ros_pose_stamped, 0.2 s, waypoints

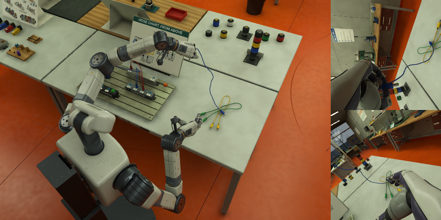R 520 -82 235, 58 72 -38, 76 -65 -6, 96, tips 15 -12 123, 21 106 124, 4 106 125, -13 107 122, -28 104 102. L 765 106 377, 71 15 -69, -23 97 -2, 2, tips 15 -34 106, 18 -57 108, 7 -45 62, -10 -43 56, -22 -42 50. Base. Camera -149 -645 1400, 42 46 -78, 70 -71 -4
right_pose: {position: {x: 0.5200, y: -0.0816, z: 0.2348}, orientation: {x: -0.762, y: -0.334, z: -0.494, w: 0.253}}
right_gripper: {position: 0.0960}
right_thumb: {thumb_x: 0.0149, thumb_y: -0.0120, thumb_z: 0.1231}
right_index: {index_x: 0.0211, index_y: 0.1057, index_z: 0.1242}
right_middle: {middle_x: 0.0039, middle_y: 0.1063, middle_z: 0.1253}
right_ring: {ring_x: -0.0125, ring_y: 0.1067, ring_z: 0.1216}
right_little: {little_x: -0.0282, little_y: 0.1044, little_z: 0.1022}
left_pose: {position: {x: 0.7655, y: 0.1064, z: 0.3771}, orientation: {x: -0.110, y: 0.913, z: 0.034, w: 0.391}}
left_gripper: {position: 0.0020}
left_thumb: {thumb_x: 0.0151, thumb_y: -0.0340, thumb_z: 0.1065}
left_index: {index_x: 0.0184, index_y: -0.0569, index_z: 0.1079}
left_middle: {middle_x: 0.0067, middle_y: -0.0453, middle_z: 0.0621}
left_ring: {ring_x: -0.0100, ring_y: -0.0431, ring_z: 0.0556}
left_little: {little_x: -0.0218, little_y: -0.0418, little_z: 0.0504}
base: {forward: 0.0000, left: 0.0000, turn_left: 0.000}

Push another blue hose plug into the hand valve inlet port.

right_pose: {position: {x: 0.5199, y: -0.0818, z: 0.2348}, orientation: {x: -0.762, y: -0.334, z: -0.495, w: 0.253}}
left_pose: {position: {x: 0.7691, y: 0.0911, z: 0.3962}, orientation: {x: -0.049, y: 0.901, z: 0.020, w: 0.430}}
left_gripper: {position: 0.0000}
left_thumb: {thumb_x: 0.0171, thumb_y: -0.0430, thumb_z: 0.1015}
left_index: {index_x: 0.0204, index_y: -0.0479, index_z: 0.1029}
left_middle: {middle_x: 0.0068, middle_y: -0.0452, middle_z: 0.0616}
left_ring: {ring_x: -0.0101, ring_y: -0.0434, ring_z: 0.0555}
left_little: {little_x: -0.0214, little_y: -0.0418, little_z: 0.0504}
